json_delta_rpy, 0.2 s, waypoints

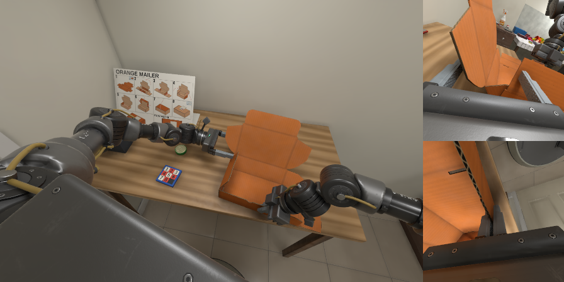R 405 -25 44, -1 43 -90, -99 -11 -4, 2. L 576 167 108, 20 -97 -11, -97 -22 14, 105. Base. Head 27 49. Camera 119 35 687, 58 29 -76, 45 -89 0

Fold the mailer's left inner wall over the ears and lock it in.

{"right": {"position": {"x": 0.2, "y": 0.8, "z": -3.3}, "rotation": {"roll": -0.2, "pitch": 0.3, "yaw": 0.5}, "grip": 0.00}, "left": {"position": {"x": -54.9, "y": -15.4, "z": -7.1}, "rotation": {"roll": 0.3, "pitch": -0.1, "yaw": 0.2}, "grip": 0.65}}
